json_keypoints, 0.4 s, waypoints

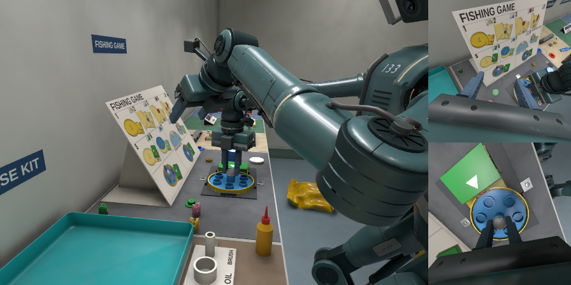R 480 52 49, -1 0 -100, -100 9 1, 26. L 532 225 242, 63 -38 -67, -52 -85 -1, 66. Base. Camera 253 786 374, 34 -89 -30, -93 -36 1
{"right": {"points": [480.8, 51.2, 168.9, 503.0, 49.6, 48.7, 456.9, 53.9, 49.1]}, "left": {"points": [455.9, 270.6, 323.4, 509.1, 188.0, 242.1, 554.3, 261.4, 242.8]}, "base": [0.0, 0.0, 0.000]}

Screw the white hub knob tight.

{"right": {"points": [480.9, 51.2, 169.0, 510.6, 54.2, 48.7, 449.4, 48.9, 49.2]}, "left": {"points": [455.7, 270.5, 323.7, 508.9, 187.9, 242.4, 554.1, 261.3, 243.1]}, "base": [0.0, -0.1, 0.000]}
